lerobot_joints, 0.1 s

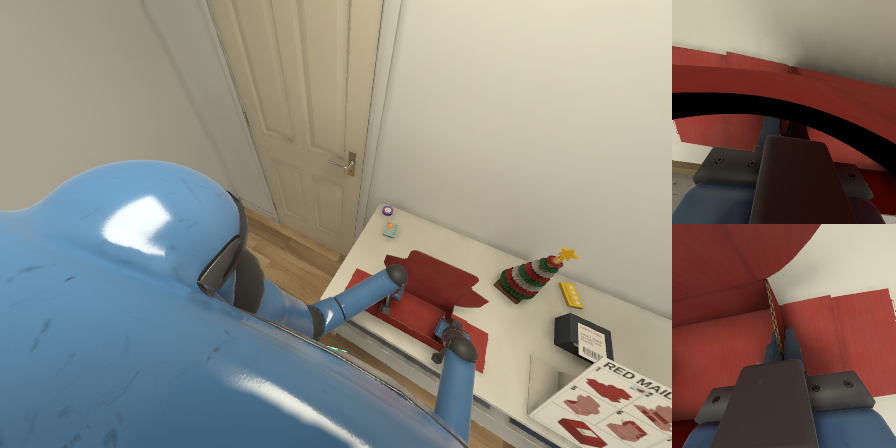R joints -7 -9 89 0 -46 0, 491 -163 22, 56 7 -82, 12 -99 -1, 7. L joints -23 6 79 -2 -81 31, 453 70 17, 8 1 -100, 15 -99 0, 16. Torso joints 845. Base. Camera 85 45 912, 48 36 -80, 60 -80 0
{"right_j1.pos": -7.1, "right_j2.pos": -8.5, "right_j3.pos": 88.8, "right_j4.pos": 0.4, "right_j5.pos": -45.7, "right_j6.pos": 0.0, "right_grip.pos": 8, "left_j1.pos": -22.6, "left_j2.pos": 5.9, "left_j3.pos": 79.3, "left_j4.pos": -2.5, "left_j5.pos": -81.4, "left_j6.pos": 31.3, "left_grip.pos": 17, "t1.pos": 845.1, "forward.pos": 0.0, "left.pos": 0.0, "turn_left.pos": 0.0}

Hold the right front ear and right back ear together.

{"right_j1.pos": -7.5, "right_j2.pos": -8.2, "right_j3.pos": 86.8, "right_j4.pos": -0.8, "right_j5.pos": -43.8, "right_j6.pos": 1.3, "right_grip.pos": 4, "left_j1.pos": -22.5, "left_j2.pos": 6.3, "left_j3.pos": 79.2, "left_j4.pos": -2.3, "left_j5.pos": -82.1, "left_j6.pos": 31.1, "left_grip.pos": 17, "t1.pos": 844.3, "forward.pos": 0.1, "left.pos": 0.1, "turn_left.pos": 0.0}
